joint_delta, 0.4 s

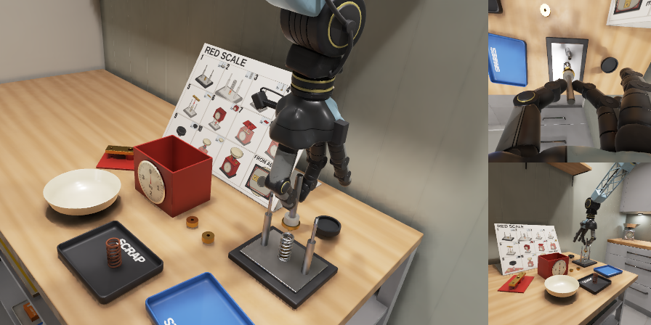R joints 44 38 5 93 -3 46 -13, 622 -471 163, 5 -3 -100, 91 -42 6, 6, tips 0 -16 176, 30 98 175, 0 13 178, -30 103 173. Torso joints 516. Camera 72 -541 514, 84 25 -49, 34 -94 9

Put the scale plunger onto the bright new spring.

R506511505496507504493494t500510496i500500500m500483493r500505497
